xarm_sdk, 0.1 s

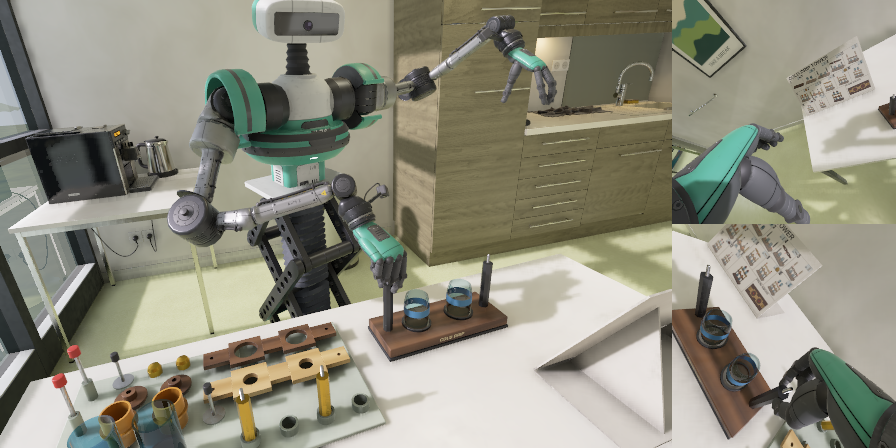R 473 -111 887, 1 -3 -100, 100 9 1, 7, tips 15 31 124, 16 63 125, 7 45 62, -10 43 56, -22 42 51. L 410 489 1205, 0 0 -100, -100 1 0, 96, tips 15 12 123, 21 -106 124, 4 -106 125, -13 -107 122, -28 -104 102. Base. Camera 952 -597 1309, -74 55 -38, 62 79 -5
right.set_servo_cartesian([472.7, -111.5, 887.3, 179.3, 1.5, 95.2])
right.set_gripper_position(64)
right.move_thumb(15.0, 31.5, 123.6)
right.move_index(15.8, 62.5, 124.8)
right.move_middle(6.8, 44.8, 62.4)
right.move_ring(-9.8, 42.8, 56.1)
right.move_little(-21.9, 41.8, 51.0)
left.set_servo_cartesian([410.4, 489.2, 1205.2, 179.7, 0.0, -90.5])
left.set_gripper_position(850)
left.move_thumb(15.1, 12.0, 123.1)
left.move_index(21.1, -105.7, 124.2)
left.move_middle(4.0, -106.2, 125.3)
left.move_ring(-12.5, -106.9, 121.6)
left.move_little(-28.1, -104.4, 102.2)
base.move(0.0, 0.0, 0.0)

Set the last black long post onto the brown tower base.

right.set_servo_cartesian([472.8, -111.4, 884.7, 179.2, 1.5, 95.2])
right.set_gripper_position(0)
right.move_thumb(18.0, 49.4, 117.7)
right.move_index(18.2, 46.1, 119.2)
right.move_middle(6.7, 44.8, 62.4)
right.move_ring(-9.9, 43.0, 55.8)
right.move_little(-21.4, 41.4, 51.4)
left.set_servo_cartesian([410.3, 489.3, 1205.2, 179.7, 0.0, -90.5])
